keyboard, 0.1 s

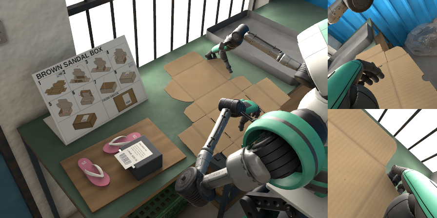R 264 981 1333, 10 99 -10, -69 14 71, 96, tips 25 -31 114, 24 81 105, 5 84 111, -13 78 106, -32 69 91. L 348 1001 983, 13 98 16, -72 20 -66, 70, tips 14 -4 124, 21 -89 125, 4 -89 125, -12 -90 122, -27 -91 108. Base. Camera 1867, 0 69 73, 100 -1 0

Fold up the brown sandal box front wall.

R> x3 L> a10 w7 k1 j4
